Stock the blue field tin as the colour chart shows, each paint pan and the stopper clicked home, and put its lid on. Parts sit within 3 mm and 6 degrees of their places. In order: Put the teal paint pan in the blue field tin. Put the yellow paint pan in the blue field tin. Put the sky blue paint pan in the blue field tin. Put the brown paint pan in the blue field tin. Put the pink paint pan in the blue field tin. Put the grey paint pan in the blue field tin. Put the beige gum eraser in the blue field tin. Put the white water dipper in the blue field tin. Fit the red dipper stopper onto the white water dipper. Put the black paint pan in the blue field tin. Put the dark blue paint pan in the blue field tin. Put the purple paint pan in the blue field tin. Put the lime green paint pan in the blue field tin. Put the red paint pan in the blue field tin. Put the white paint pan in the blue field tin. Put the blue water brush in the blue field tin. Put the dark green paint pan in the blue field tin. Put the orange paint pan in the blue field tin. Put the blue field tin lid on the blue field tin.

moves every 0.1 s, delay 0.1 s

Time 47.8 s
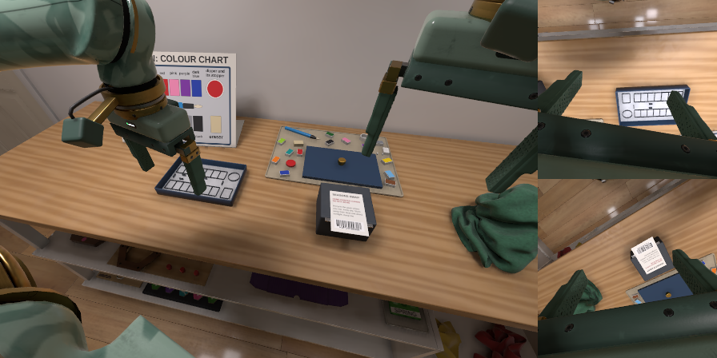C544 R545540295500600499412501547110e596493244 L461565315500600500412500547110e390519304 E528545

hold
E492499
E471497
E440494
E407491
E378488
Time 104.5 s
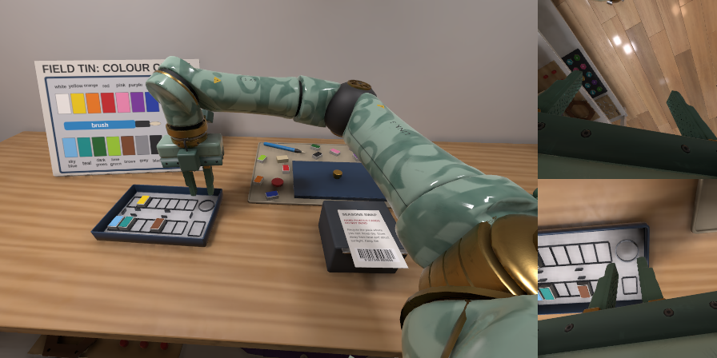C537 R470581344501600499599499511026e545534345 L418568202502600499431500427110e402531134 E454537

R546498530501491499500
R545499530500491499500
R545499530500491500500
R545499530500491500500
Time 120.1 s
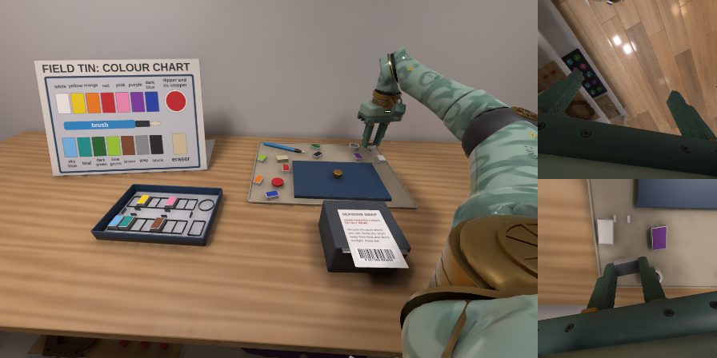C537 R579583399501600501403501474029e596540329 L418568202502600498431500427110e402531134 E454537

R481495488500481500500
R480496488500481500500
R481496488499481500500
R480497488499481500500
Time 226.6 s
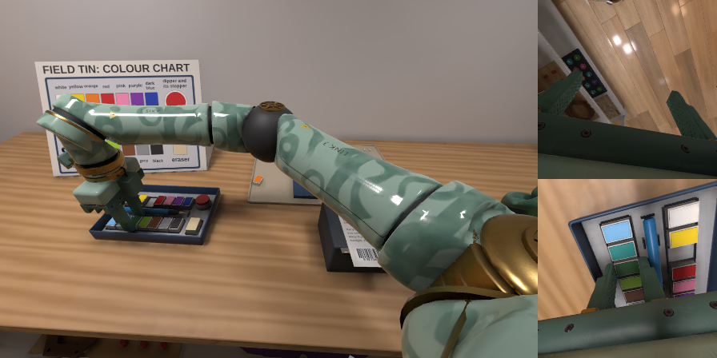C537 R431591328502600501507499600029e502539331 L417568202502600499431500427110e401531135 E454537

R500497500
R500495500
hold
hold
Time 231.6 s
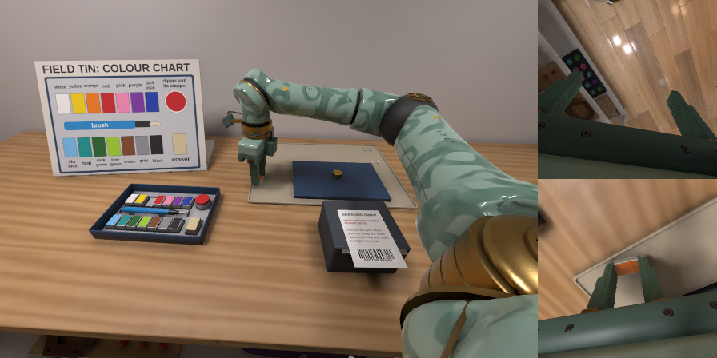C537 R495588364501600501534499594029e564538344 L418568202502600499431500427110e402531134 E454537

R480481493500497500500
R466484489499495500500
R455487486500494500500
R449491484500494500500
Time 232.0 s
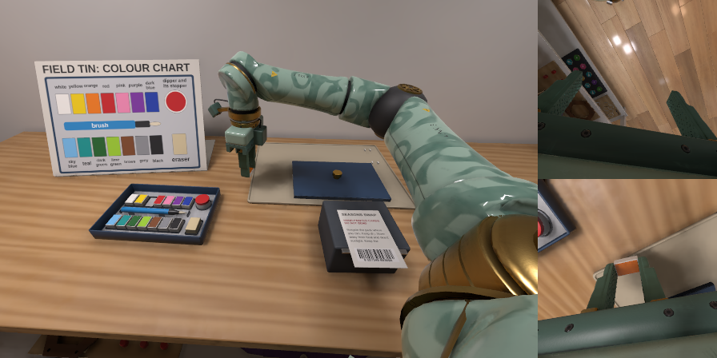C537 R484581361501600500529500596029e551535345 L417568202502600498431500427110e402531134 E454537

R449494483500494500500
R448497483500493500500
R448499484500493501500
R448500484500494501500
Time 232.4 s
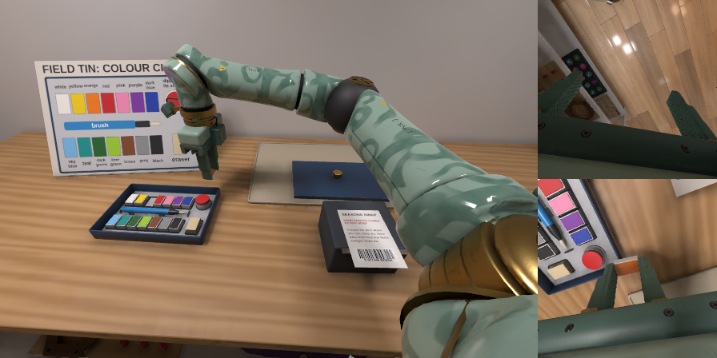C537 R462579354502600500519500598029e529532342 L418568202502600498431500427110e402531134 E454537

R448502484501494501500
R450504484501494501500
R454507485500494501500
R466509489500495501500
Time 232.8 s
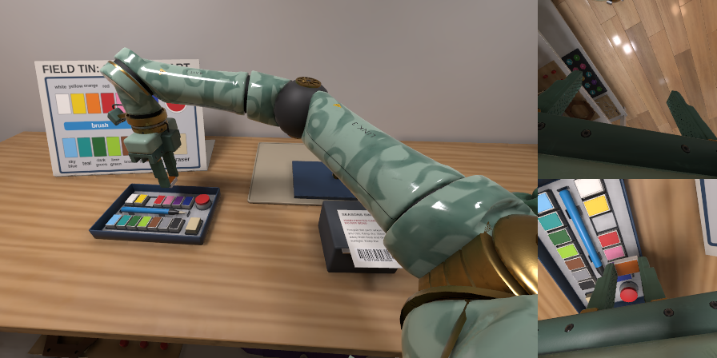C537 R440580347502600500510500599029e508532333 L418568202502600498431500427110e402531134 E454537

R479509494
R491506498501499501500
R498502499
hold
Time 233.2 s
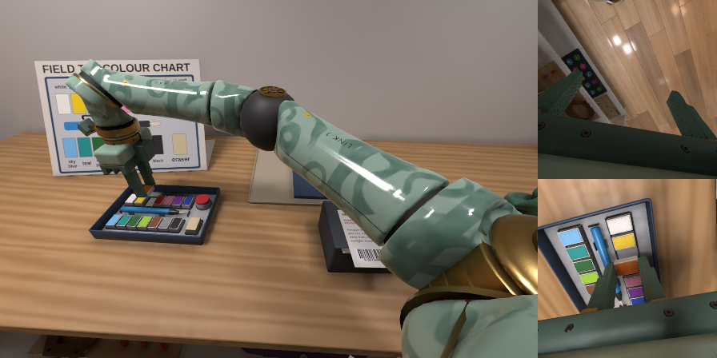C537 R432583345501600500507499600029e502533330 L418568202502600499431500427110e402531134 E454537

hold
R500508501
R500516502
R500515501
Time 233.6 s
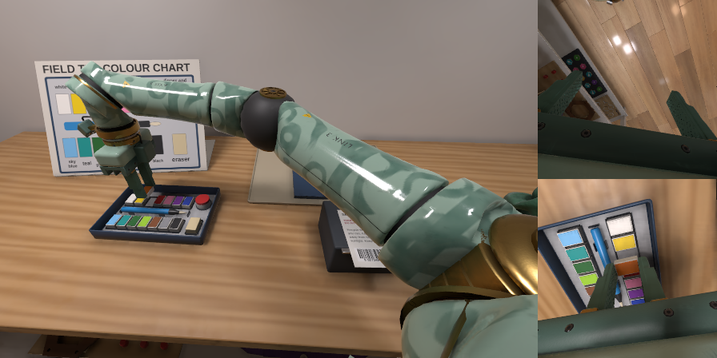C537 R432585345501600500507500600029e502535330 L418568202502600499431500427110e402531134 E454537

R500510500e499510501
R501505499
R502504499
R501505500
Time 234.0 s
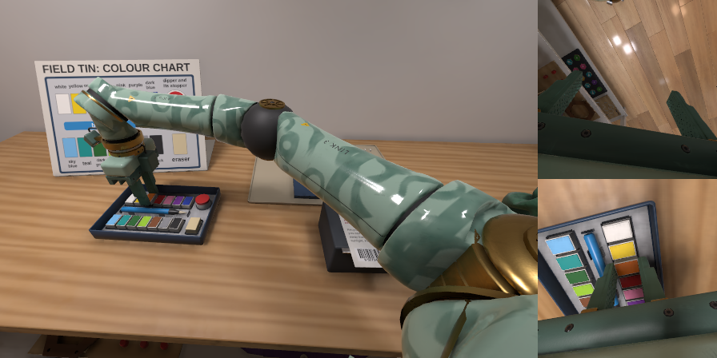C537 R432589345501600501507499600029e503538331 L418568202502600499431500427110e402531134 E454537

R500508500
R500509500
hold
R501503500499500499500
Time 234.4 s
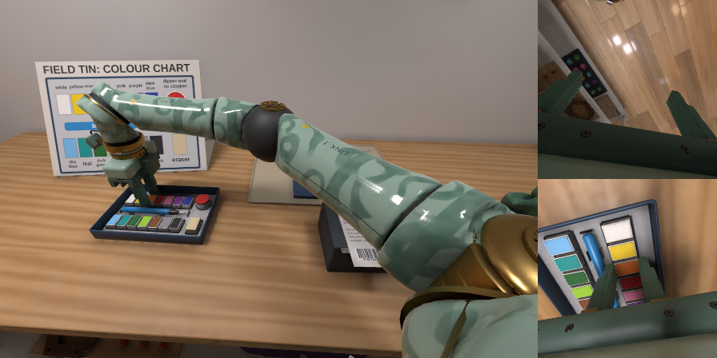C537 R432590345501600501507499600029e502539331 L417568202502600499431500427110e401531135 E454537

R501497500
R501496500
R501495500
hold
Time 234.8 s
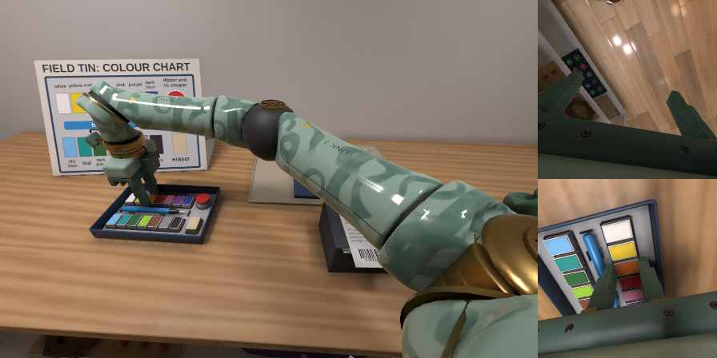C537 R432590345501600501507499600029e503538330 L418568202502600498431500427110e402531134 E454537

hold
hold
R501500499
R501501499499500500510
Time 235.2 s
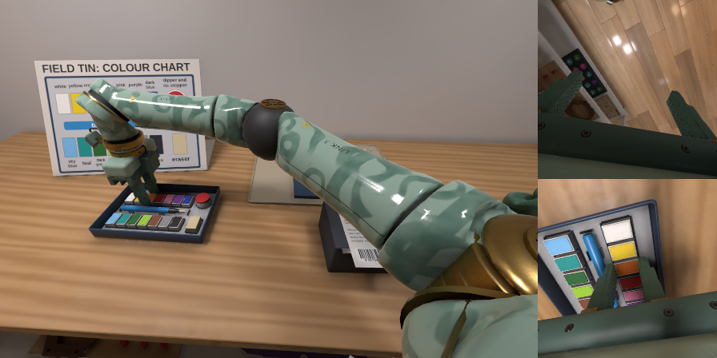C537 R432590345501600501507499600029e503538331 L418568202502600499431500427110e402531134 E454537

R501501499499500500504
R501498499
R500492498500500499500
R501484500500500499503
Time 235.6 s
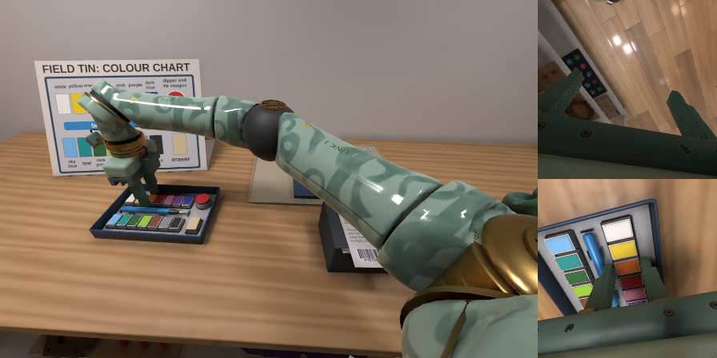C537 R432589345501600500507500600033e503537330 L418568202502600498431500427110e402531134 E454537

R507483501
R515486502
R528489505
R539490508
